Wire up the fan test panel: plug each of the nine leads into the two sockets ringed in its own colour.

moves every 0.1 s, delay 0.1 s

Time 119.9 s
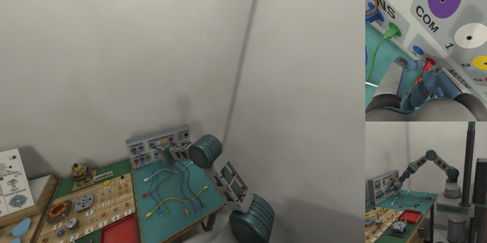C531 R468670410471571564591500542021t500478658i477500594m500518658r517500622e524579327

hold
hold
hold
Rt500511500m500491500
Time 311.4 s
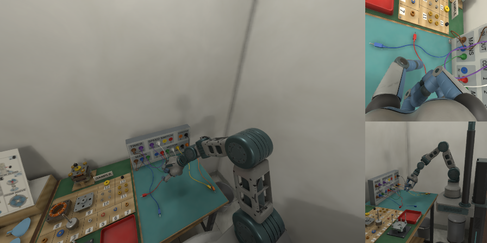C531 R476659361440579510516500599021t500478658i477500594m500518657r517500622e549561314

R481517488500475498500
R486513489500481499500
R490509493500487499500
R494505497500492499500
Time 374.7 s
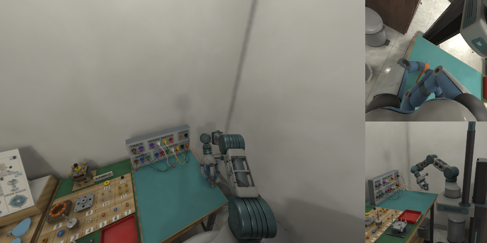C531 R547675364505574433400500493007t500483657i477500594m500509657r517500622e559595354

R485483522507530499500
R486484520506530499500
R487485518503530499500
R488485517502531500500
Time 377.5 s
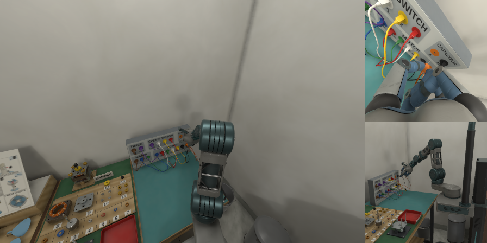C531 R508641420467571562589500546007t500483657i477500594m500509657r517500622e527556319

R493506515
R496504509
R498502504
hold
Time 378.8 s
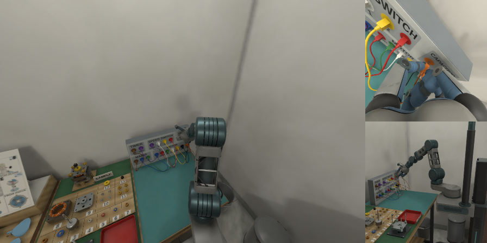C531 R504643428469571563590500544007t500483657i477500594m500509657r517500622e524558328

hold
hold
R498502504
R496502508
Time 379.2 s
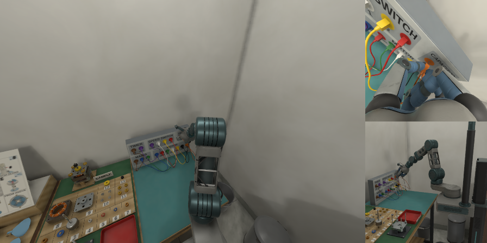C531 R504643428469571563590500544007t500483657i477500594m500509657r517500622e525558328

R496502507
hold
Rt500502501m500498499
Rm500497499
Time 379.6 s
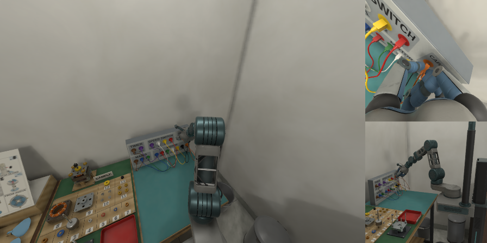C531 R503643430469571563590500544007t500483657i477500594m500509657r517500622e524558330

Rt500504501m500495498
Rt500495500m500508500
Rt500491498
Rt500489497m500508500
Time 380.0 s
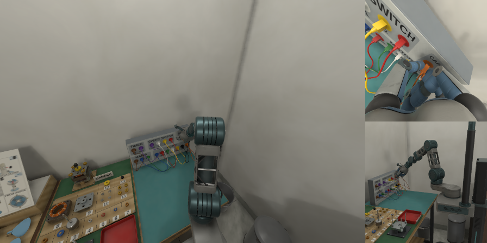C531 R503643430469571563590500545013t500480659i477500594m500512657r517500622e524558330

Rt500497498m500507500
Rt500502500m500503500
Rt500504501m500500501
Rt500503501
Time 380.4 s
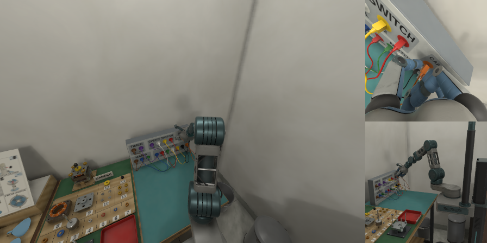C531 R503643431469571563590500544025t500476657i477500594m500519657r517500622e524558330

hold
Rm500499500
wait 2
R501501498
R501502496
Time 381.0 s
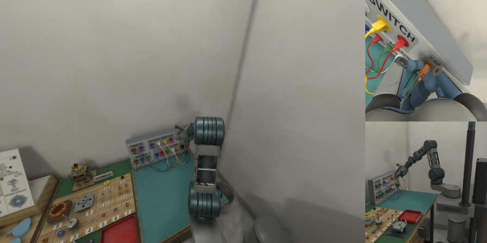C531 R503643430469571563590500544021t500478658i477500594m500518658r517500622e524558330

R502502492501501500500
R503503489
R502503490500501500500
R502503493500501501500
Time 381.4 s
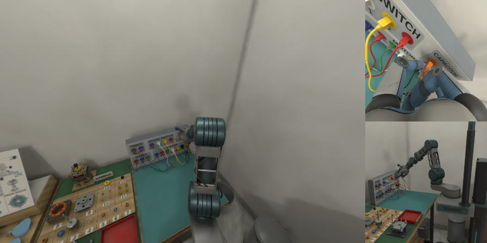C531 R504645427470571564590499544021t500478658i477500594m500518658r517500622e524558328

R501501497
hold
hold
hold
Rt500514499m500489498
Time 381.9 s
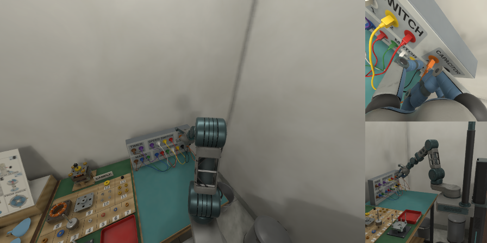C531 R504645426470570564590500543021t500478658i477500594m500518658r517500622e524557326

hold
Rm500489497
Rm500493497
Rt500506499m500489495
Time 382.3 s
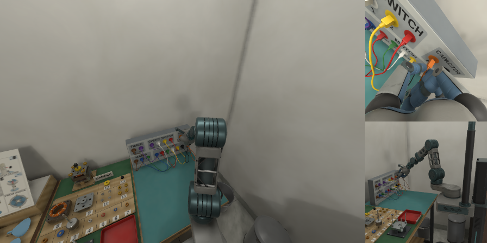C531 R504645426470570564590500543002t500489658i477500594m500510657r517500622e524557326

Rt500508498m500485493
Rt500510496m500484491
Rt500511494m500483490
Rt500512492
Rt500513490
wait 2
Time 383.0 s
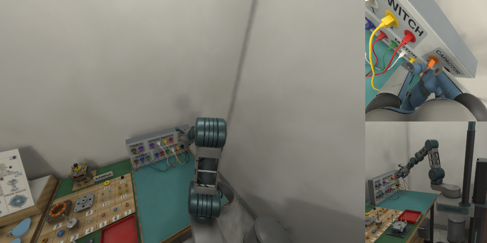C531 R504645426470570564590500543000t500490658i477500594m500509657r517500622e524557326

hold
R498499503
R496498507
R495498510
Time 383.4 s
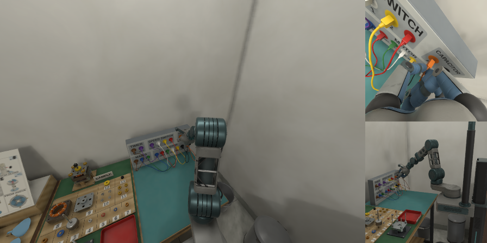C531 R504645426470571564590500543000t500489657i477500594m500508656r517500622e524557327

R494498512t500504500m500496498
R493499513t500506499m500494496
R492499515501500500500t500509499m500491495
R493500512t500512496m500487493
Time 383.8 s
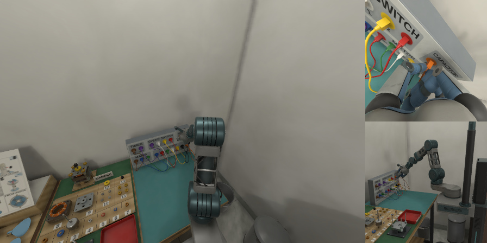C531 R503645429470571563590500543001t500489658i477500594m500509657r517500622e523558329

Rt500513494m500484491
Rt500514492
hold
hold
Rt500489499m500508500
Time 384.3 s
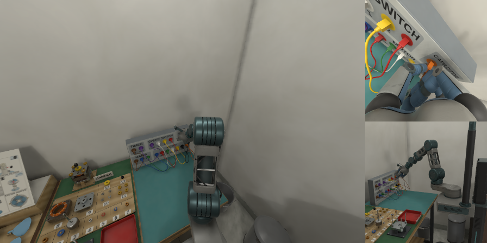C531 R502645429470572563590500543000t500491658i477500594m500511657r517500622e523558330

hold
Rt500489498m500508500
R498502503t500487500m500508500
Rt500490502m500504501
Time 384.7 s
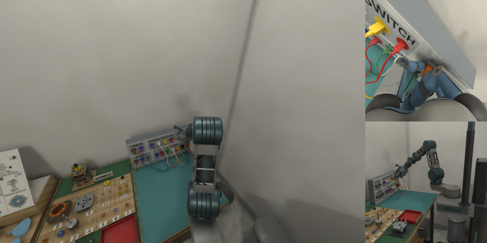C531 R501645431470571564590500543018t500480656i477500594m500517656r517500622e523559330

Rt500498502m500501501
Rt500504502m500498501
Rt500509501m500497501
Rt500511500m500497500
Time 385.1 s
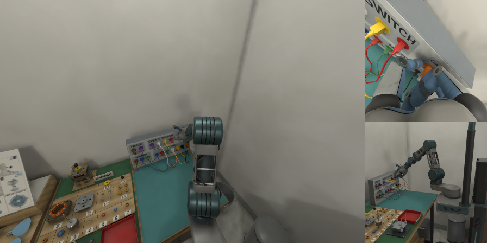C531 R501644431470571564590500543025t500476659i477500594m500520657r517500622e523559331

Rt500510499m500498500
Rt500505498
Rt500497498
Rt500489498
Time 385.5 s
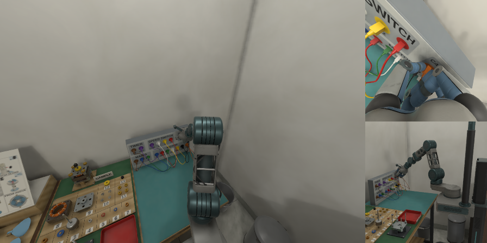C531 R501645431470571564590500543013t500486658i477500594m500518657r517500622e523559330

R500498499t500489499
R501494497t500495501
R501489493t500500502
R500484486t500502501
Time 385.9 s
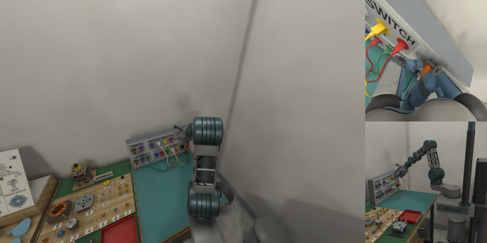C531 R501643431470571564590500543023t500476657i477500594m500517657r517500622e523558329

R496481476t500502500
R491482465
R485485455
R480489448
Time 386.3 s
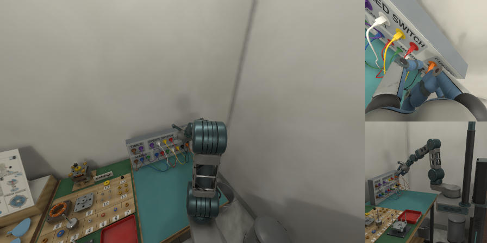C531 R499636419470570564590500543021t500478658i477500594m500517657r517500622e521556318

R476492443
R475493441
R479495451e482511445
R487497468e466507465
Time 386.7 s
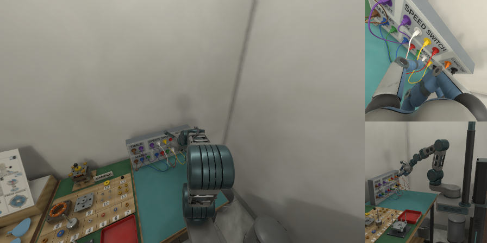C531 R489632396470570565590500543021t500478658i477500594m500517657r517500622e517557292

R492499482e458502482
R493499486e462500489
R494498486e469500489
R494498486e474500489
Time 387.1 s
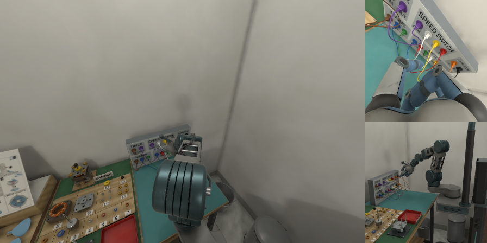C531 R486631388470570564590500543021t500478658i477500594m500517657r517500622e502559281

R494499486e478500489
R495498486e480500489
R493497482e477501485
R488496471e470501475
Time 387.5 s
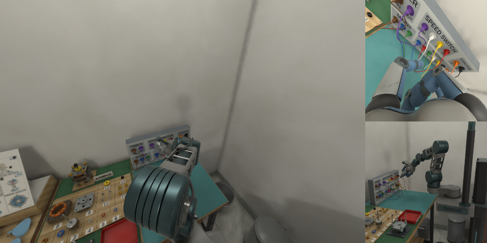C531 R484630382470570564590500543021t500478658i477500594m500517657r517500622e492559277

R485496465e469501469
R488497470e478501474
R494499482e488500483
Re496500492
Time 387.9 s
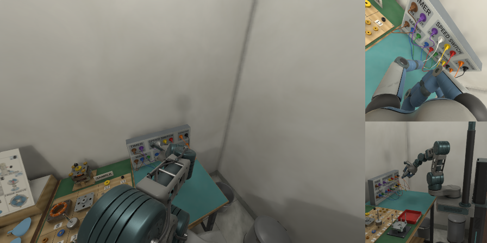C531 R478629370470570564590500543021t500478658i477500594m500517657r517500622e481559266

R500500499
hold
hold
hold
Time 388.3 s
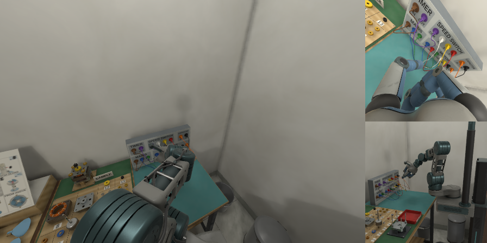C531 R478629369470571564590500543021t500478658i477500594m500517657r517500622e480559264

hold
hold
hold
hold
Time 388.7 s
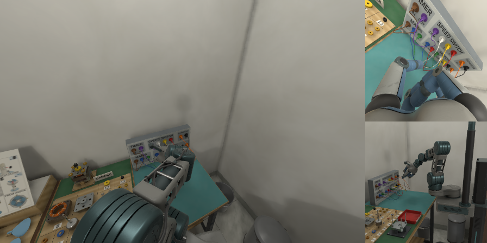C531 R478629369470571564590500543021t500478658i477500594m500517657r517500622e480559264

hold
hold
hold
hold
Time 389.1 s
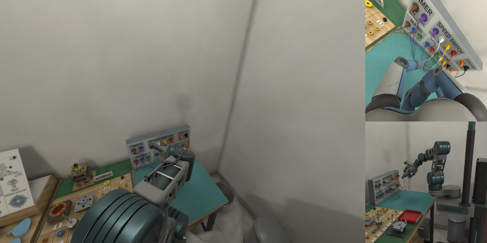C531 R478629369470571564590500543021t500478658i477500594m500517657r517500622e480559264

done
